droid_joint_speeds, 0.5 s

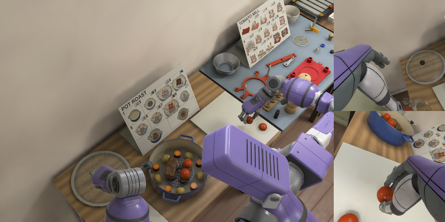R joints 140 107 -118 102 118 -65 -73, 341 -450 816, 0 0 -100, 53 85 0, 32, tips 15 22 125, 24 69 126, 6 69 125, -10 41 58. L joints 126 53 -40 103 74 -115 38, 498 274 1168, 0 0 -100, -100 0 0, 96, tips 15 12 123, 23 -106 124, 6 -106 125, -10 -40 67. Torso joints 337. Base. Camera 86 533 2196, 35 -47 -81, -81 -59 -1

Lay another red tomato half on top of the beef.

[0.02, -0.25, 0.09, 0.46, -0.21, 0.23, 0.74, 0.81, 0.000, 0.000, 0.000, 0.000, 0.000, 0.000, 0.000, 0.000, 0.000, 0.000, 0.000, 0.000, 0.01, 0.00, 0.00, 0.00, 0.00, 0.00, 0.00, 0.00, 0.000, 0.000, 0.000, 0.000, 0.000, 0.000, 0.000, 0.000, 0.000, 0.000, 0.000, 0.000, -0.002, 0.000, 0.000, 0.000]
